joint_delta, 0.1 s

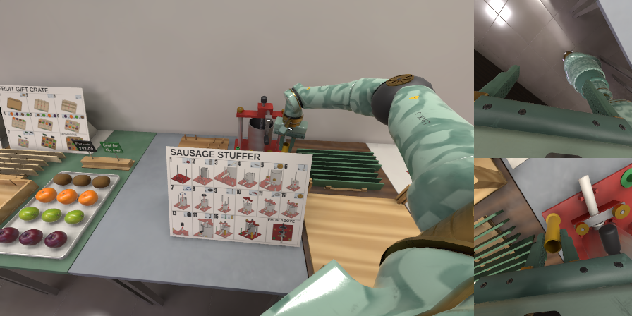R joints 95 53 -119 60 -96 78 -151, 519 -492 133, -1 0 -100, 74 67 -1, 25. L joints 137 96 -112 124 152 -139 84, 301 443 342, 1 0 -100, 0 -100 0, 110. Torso joints 404. Base. Camera 116 -41 626, 63 -36 -69, -49 -87 0

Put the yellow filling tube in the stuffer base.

R491497502494503493500490 B500500500
